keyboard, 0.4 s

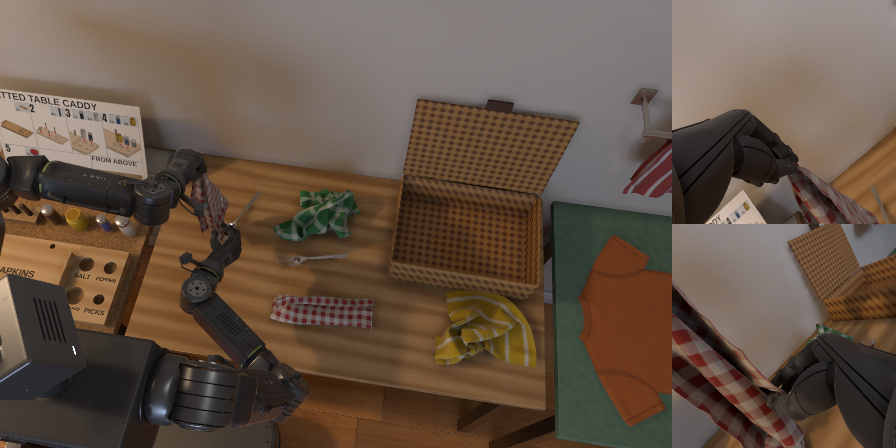R -275 1238 616, -32 33 89, 94 0 34, 6, tips 13 27 104, 18 44 106, 3 48 105, -10 46 102, -23 49 92. L -292 1042 659, 9 93 36, -21 37 -90, 0, tips 12 -37 105, 18 -44 106, 3 -43 106, -10 -38 102, -23 -40 92. Base. Camera 1420, 1 89 45, 100 -1 0

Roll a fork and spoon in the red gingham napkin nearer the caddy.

R> a1 x5 thumb 0 5 0 index 0 -4 -1 middle 0 -7 0 ring 0 -7 0 little 0 -6 0
